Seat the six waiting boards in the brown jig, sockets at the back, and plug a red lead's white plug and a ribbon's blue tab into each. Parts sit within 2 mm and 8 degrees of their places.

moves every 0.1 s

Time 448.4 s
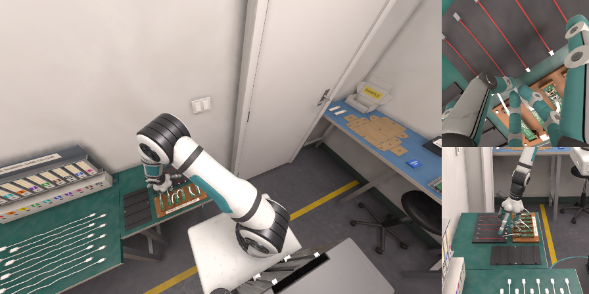C550 R418719353491597522536524410007t500489644i598468641m507509645r493510645l402468641e467569314

R501495500
hold
hold
hold
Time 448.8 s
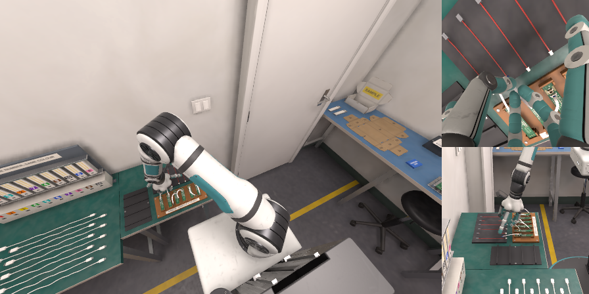C550 R418718353491597522536524410007t500489644i598468641m507509645r493510645l402468641e468569314

hold
R502502499
R502505499
R501506499
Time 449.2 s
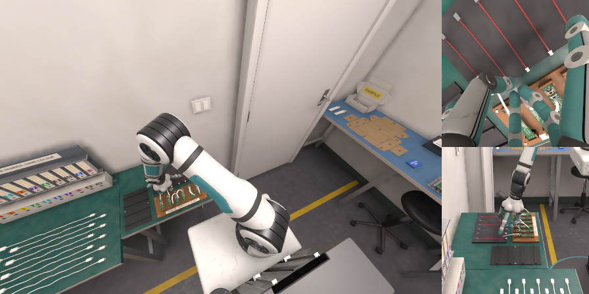C550 R418719353491597522536524410007t500489644i598468641m507509645r493510645l402468641e467569314

R501505500
hold
hold
R501499499
